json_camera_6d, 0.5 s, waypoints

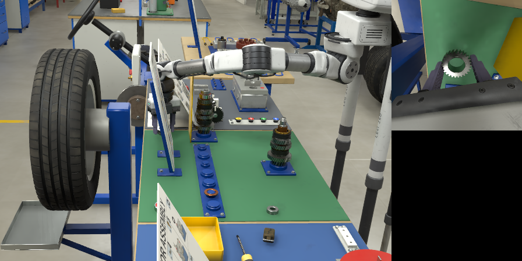R -119 -4 1828, -3 92 39, 91 -13 39, 54. Base. Camera 748, 4 -92 -38
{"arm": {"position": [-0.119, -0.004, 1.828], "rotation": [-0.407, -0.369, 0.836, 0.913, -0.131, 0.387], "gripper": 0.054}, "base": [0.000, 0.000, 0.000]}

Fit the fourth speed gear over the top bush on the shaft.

{"arm": {"position": [-0.106, -0.184, 1.750], "rotation": [0.061, -0.408, 0.911, 0.998, 0.051, -0.044], "gripper": 0.044}, "base": [0.000, 0.000, 0.000]}
